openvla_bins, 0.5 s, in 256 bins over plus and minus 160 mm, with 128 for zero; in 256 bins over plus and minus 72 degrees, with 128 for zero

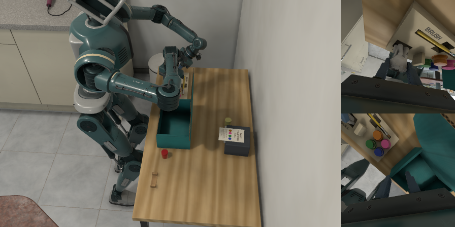R 5 -125 1712, 2 67 74, 82 42 -40, 40. L 11 -245 1949, -68 58 45, 22 75 -63, 43. Base. Camera 1346, -3 -68 -74

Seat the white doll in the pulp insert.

128 128 128 128 128 128 92 128 129 130 128 128 128 78 128 128 128
